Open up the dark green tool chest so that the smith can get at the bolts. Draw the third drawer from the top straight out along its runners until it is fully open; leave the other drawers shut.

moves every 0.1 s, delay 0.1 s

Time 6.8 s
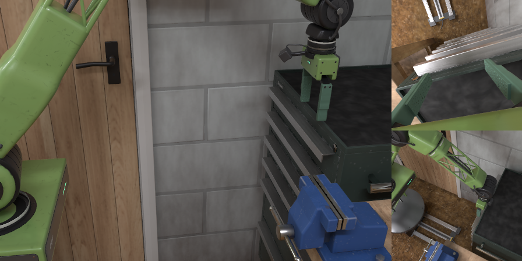C527 R569612505500600500487500599104e481480478

hold
R501498500501501498500
R502496500502503495500
R503493500503505492500
R506492500505507489500
R508491500506508487500
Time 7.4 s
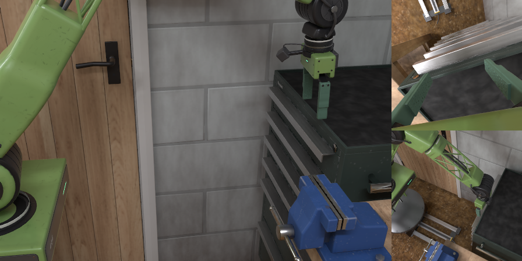C527 R571610505509600503493497600104e478477477

R509490499506509487500
R510491498506509487500
R511492497507509487500
R511492497507509487500
R512493497507509487500
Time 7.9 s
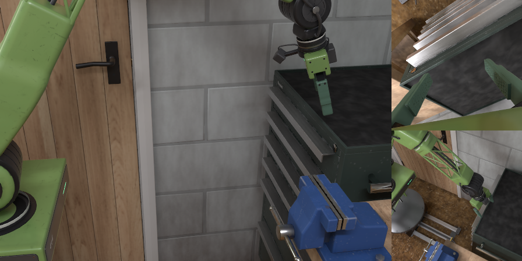C527 R576605504534593512508485598104e470472473

R512493496507509487500
R512493495507509488500
R512493495508509488500
R512494495508509488500
R513495495508509488500
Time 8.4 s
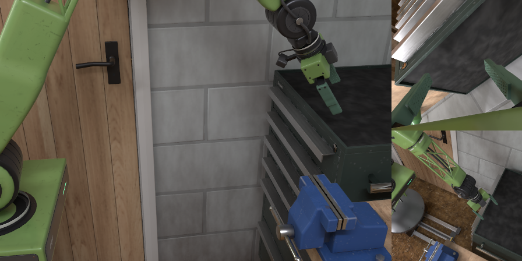C527 R583601501558580516520467593104e466470470

R513495495508508488500
R511495495507507489500
R508496496505505492500
R505498498503503495500
R502499499
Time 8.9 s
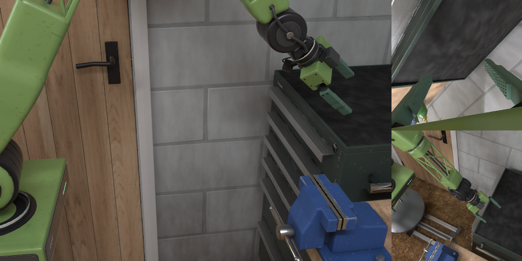C527 R589599499573566517524452585104e468470470

hold
hold
hold
B497500501
B490500504
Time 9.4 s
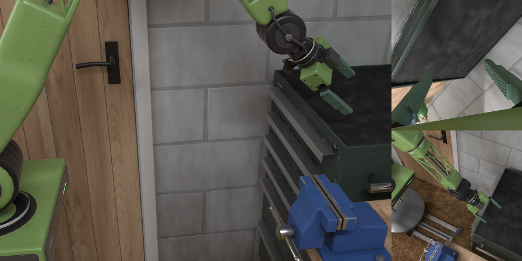C527 R589599499574565517524452584104e468471470

B479499508
B469499512
B460500515
B453500519
B447500521
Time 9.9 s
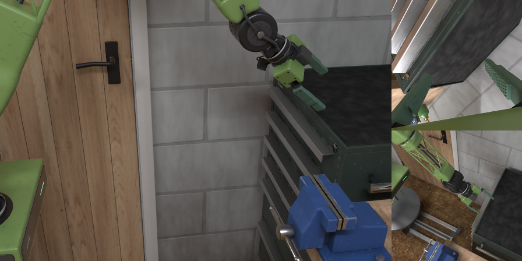C527 R571599506573565520520452585104e454471471

B442501523
B439502524
B438503524
B439505524
B441506523
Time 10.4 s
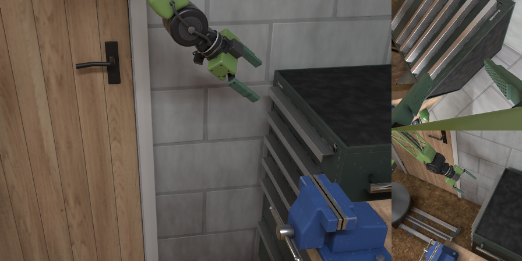C527 R532599519571565526512452587104e420471474

B445506522
B451506520
B458506517
B466506514
B475505510
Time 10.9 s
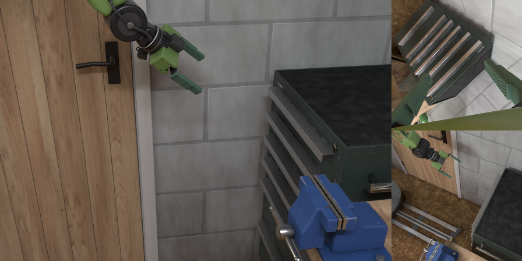C527 R498599531569565531506452587104e388471477

B485503506
B494501503
hold
hold
hold
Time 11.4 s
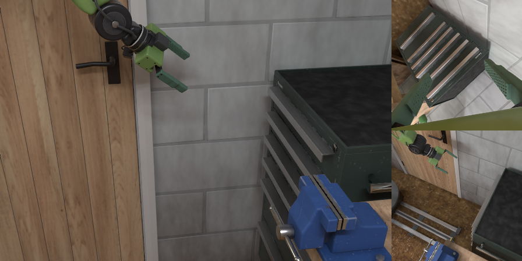C527 R491599534568565533504452588104e379471478

hold
R507508499502503501490
R514518497504506502480
R523529495507509503500
R528534494509512503478
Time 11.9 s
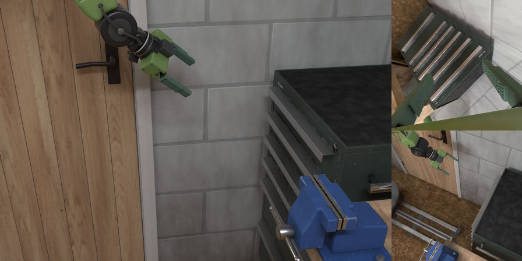C527 R495604533569565531511448585089e383473479

R532538494510513503500
R531538494510514503487
R531538493510514502500
R532537494510513501486
R532537494510513501500
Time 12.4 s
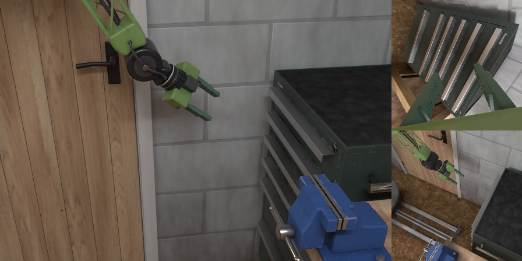C527 R512625529573564526534434568061e404488485

R532536494510513501487
R532536495511512500500
R533535495511512499500
R533536496511512499500
R534535496511512499500
